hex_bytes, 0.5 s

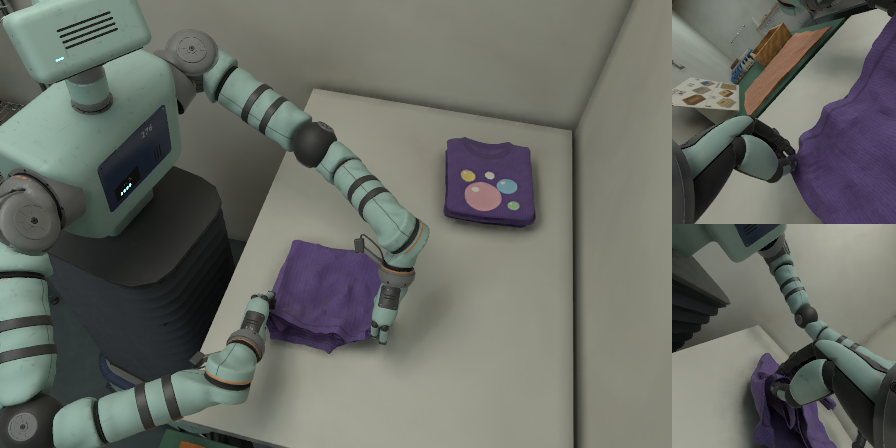R -132 960 542, 16 84 53, 24 -55 80, 2, tips 13 34 103, 18 49 105, 4 49 104. L 85 970 507, 0 100 0, 22 0 98, 0, tips 14 -35 103, 18 -49 105, 4 -47 104. Base. Camera 1018, 0 79 62, 100 0 0

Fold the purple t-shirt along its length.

80DA1672997D80D80EFFF80080080080080080080080080077F8F5602800800800FFF800800800800800800800800800800800800
